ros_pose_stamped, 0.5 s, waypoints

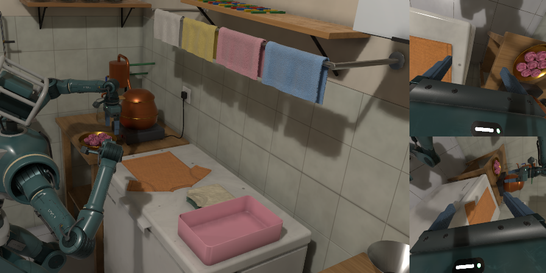R 313 -210 201, 19 81 -56, 21 52 83, 110. L 499 233 141, 0 0 -100, 0 100 0, 110. Base. Camera -166 -1583 927, 51 77 -39, 85 -52 8
right_pose: {position: {x: 0.3127, y: -0.2099, z: 0.2014}, orientation: {x: 0.136, y: 0.872, z: 0.469, w: 0.034}}
right_gripper: {position: 0.1100}
left_pose: {position: {x: 0.4988, y: 0.2333, z: 0.1409}, orientation: {x: 0.000, y: 1.000, z: 0.000, w: 0.000}}
left_gripper: {position: 0.1100}
base: {forward: 0.0000, left: 0.0000, turn_left: 0.000}

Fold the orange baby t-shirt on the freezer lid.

right_pose: {position: {x: 0.3174, y: -0.1351, z: 0.1746}, orientation: {x: 0.313, y: 0.862, z: 0.364, w: -0.164}}
left_pose: {position: {x: 0.4988, y: 0.2335, z: 0.1409}, orientation: {x: 0.000, y: 1.000, z: -0.001, w: 0.000}}
